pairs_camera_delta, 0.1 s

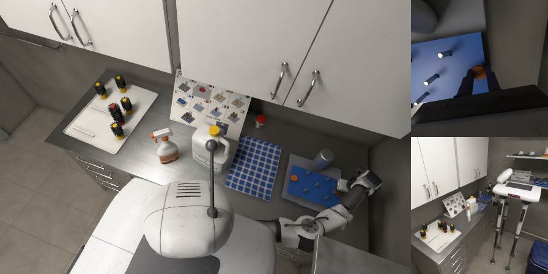R 631 265 1105, -1 43 90, 96 26 -11, 27. Base. Camera 1124, 3 -53 -85

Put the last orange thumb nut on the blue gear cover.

position x=+0 y=-1 z=+0 rotation rx=+0.1 ry=+0.1 rz=+0.1 grip=-6 | base forward=+0 left=+0 turn_left=+0.0
